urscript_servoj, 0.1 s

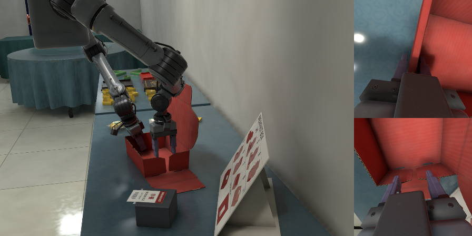R joints 50 22 -97 89 -65 -37 56, 336 -75 874, 1 0 -100, 100 9 1, 62. L joints 26 43 -93 99 -9 -59 105, 298 184 812, 33 7 -94, 10 -99 -3, 27. Torso joints 627. Base. Camera -50 -1519 1479, 28 91 -30, 95 -31 -4
servoj([0.8767, 0.3775, -1.6856, 1.5512, -1.1386, -0.6384, 0.9750]) # right
rq_move(88) # right
servoj([0.4585, 0.7420, -1.6290, 1.7197, -0.1641, -1.0364, 1.8358]) # left
rq_move(181) # left
set_torso([0.627])
set_base([0.000, 0.000, 0.0000])

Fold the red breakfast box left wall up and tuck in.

servoj([0.8653, 0.3717, -1.6926, 1.5188, -1.1123, -0.6256, 0.9473]) # right
rq_move(82) # right
servoj([0.5237, 0.7501, -1.7846, 1.7356, 0.0314, -1.0857, 1.7811]) # left
rq_move(185) # left
set_torso([0.626])
set_base([0.000, 0.000, 0.0001])
